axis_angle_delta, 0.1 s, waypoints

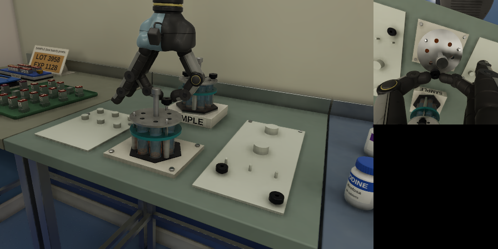R 459 -297 113, 0 0 -100, 3 100 0, 16, tips 0 -22 159, 30 103 173, 0 17 160, -30 103 173. Camera -119 -462 295, 91 18 -37, 21 -98 4

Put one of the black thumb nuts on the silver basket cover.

position: 0.1 -0.1 0.1; gripper: 0.1; thumb: 0.0 0.3 -0.2; index: 0.0 0.8 -0.5; middle: 0.0 -0.5 -0.3; ring: 0.0 0.8 -0.5
